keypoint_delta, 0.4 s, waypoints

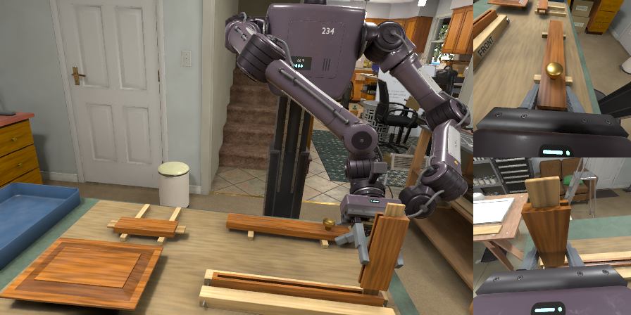R 282 349 423, -9 49 -86, -100 -1 10, 49. L 299 460 650, -81 58 11, 13 0 99, 49. Base. Camera 495, 2 36 93, 100 -5 0

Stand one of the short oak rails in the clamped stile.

R500521501491499501511499499 L500500500498499491501499511 B500500500
